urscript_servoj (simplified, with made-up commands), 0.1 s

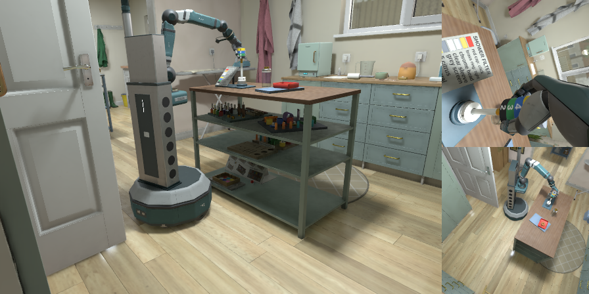R joints 30 2 101 33 -36, 524 -274 1039, -1 -41 -91, 100 -3 0, 46, tips 15 14 125, 21 75 125, 4 75 126. Torso joints 460. Base. Camera -1295 -1372 1050, 77 55 -30, 57 -82 -4
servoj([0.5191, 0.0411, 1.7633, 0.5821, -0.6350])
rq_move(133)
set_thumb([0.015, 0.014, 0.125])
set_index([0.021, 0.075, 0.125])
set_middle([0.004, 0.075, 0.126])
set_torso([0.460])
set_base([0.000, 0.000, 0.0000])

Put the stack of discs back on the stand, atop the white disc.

servoj([0.5182, 0.0489, 1.8018, 0.5361, -0.6345])
rq_move(172)
set_thumb([0.015, 0.031, 0.122])
set_index([0.020, 0.068, 0.124])
set_middle([0.004, 0.065, 0.123])
